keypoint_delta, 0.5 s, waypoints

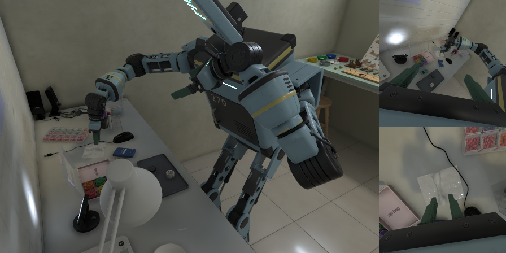R -446 705 1074, -14 99 0, -10 -1 100, 28. L -11 283 741, -70 52 48, 41 -25 88, 110. Base. Camera 763, 0 50 86, 100 -1 0

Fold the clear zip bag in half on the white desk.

R465528493533502501531502501 L500500500 B500500500
